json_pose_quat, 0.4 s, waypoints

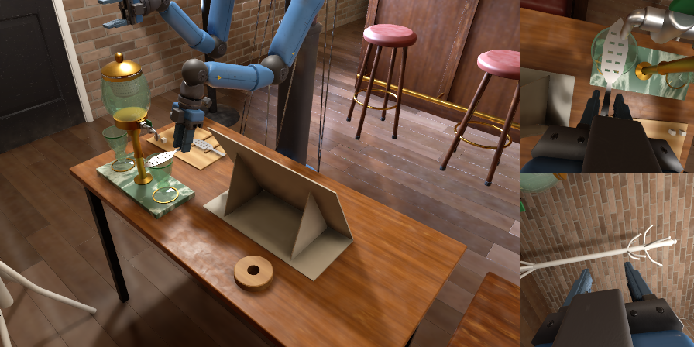R 620 -212 1209, 99 13 0, 0 0 100, 62. L 659 169 904, 33 1 -94, 1 -100 0, 28. Base. Camera 1250 1024 1551, -60 -54 -59, -68 73 2
{"right": {"position": [0.620, -0.212, 1.209], "rotation": [0.465, 0.468, 0.531, 0.531], "gripper": 0.062}, "left": {"position": [0.659, 0.169, 0.904], "rotation": [0.003, -0.986, -0.004, -0.169], "gripper": 0.028}, "base": [0.000, 0.000, 0.000]}

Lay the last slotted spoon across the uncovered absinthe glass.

{"left": {"position": [0.657, 0.170, 0.909], "rotation": [0.003, -0.985, -0.004, -0.170], "gripper": 0.036}}
